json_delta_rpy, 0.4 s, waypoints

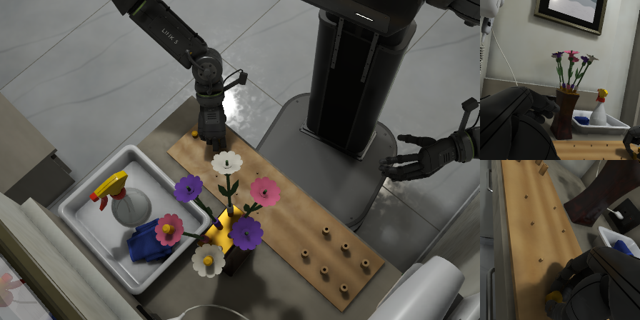R 298 -175 775, 0 0 -100, 84 54 0, 8, tips 14 31 103, 19 53 103, 3 51 102, -8 34 55, -18 33 50. L 196 200 925, 15 -87 -47, -91 6 -40, 81, tips 13 11 103, 17 -89 104, 3 -90 106, -11 -90 102, -24 -88 86. Base. Camera 687 201 1912, -29 -25 -92, -52 85 -6

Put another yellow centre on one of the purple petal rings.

{"right": {"position": {"x": 0.3, "y": -0.2, "z": 11.7}, "rotation": {"roll": -0.5, "pitch": 0.7, "yaw": 0.1}, "grip": 0.00, "thumb": {"thumb_x": -0.1, "thumb_y": 8.0, "thumb_z": -2.7}, "index": {"index_x": -0.5, "index_y": -3.6, "index_z": -1.4}, "middle": {"middle_x": 1.2, "middle_y": -3.9, "middle_z": -1.9}, "ring": {"ring_x": 0.0, "ring_y": 0.0, "ring_z": 0.3}, "little": {"little_x": 0.6, "little_y": 0.0, "little_z": 0.2}}, "left": {"position": {"x": 0.4, "y": 0.4, "z": -0.2}, "rotation": {"roll": -0.1, "pitch": 0.1, "yaw": 0.0}, "thumb": {"thumb_x": 0.1, "thumb_y": 0.7, "thumb_z": -0.1}, "index": {"index_x": -0.1, "index_y": -0.3, "index_z": 0.0}, "middle": {"middle_x": 0.0, "middle_y": -0.2, "middle_z": 0.0}, "little": {"little_x": -0.1, "little_y": 0.1, "little_z": 0.2}}, "base": {"forward": 0.2, "left": 0.0, "turn_left": 0.0}}
